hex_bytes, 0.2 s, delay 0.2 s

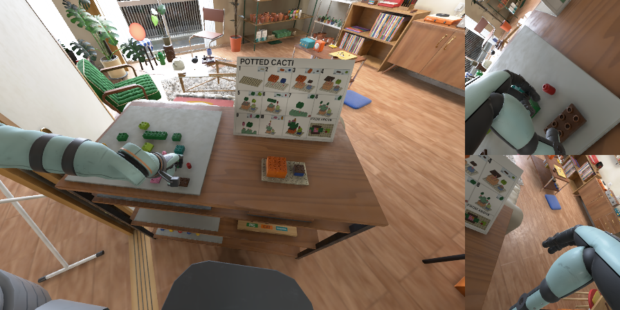R 411 123 255, -4 100 -7, 53 8 85, 81, tips 13 -10 103, 18 89 104, 3 90 105. L -185 445 283, -1 100 -3, -13 -3 -99, 28, tips 13 -11 91, 13 -67 92, 5 -37 63. Base. Head 7 43. Camera 501, -1 77 63, 100 2 0

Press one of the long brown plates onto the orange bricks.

8028058028008008000008008008008008008008008008007FE803805800800800A74800800800800800800800800800800800800800800
